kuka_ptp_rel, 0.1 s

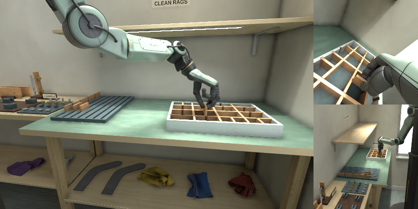R joints -17 20 66 -33 -61 57, 703 94 92, 6 -3 -100, 86 -51 6, 4, tips 20 43 148, 31 66 150, 8 66 149, -14 46 70. Torso joints 824. Base. Camera 255 -464 295, 35 89 -28, 93 -37 -2

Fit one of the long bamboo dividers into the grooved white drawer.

PTP_REL {A1 0.03, A2 0.08, A3 -0.26, A4 -0.04, A5 0.15, A6 0.07}
GRIP(0.0)
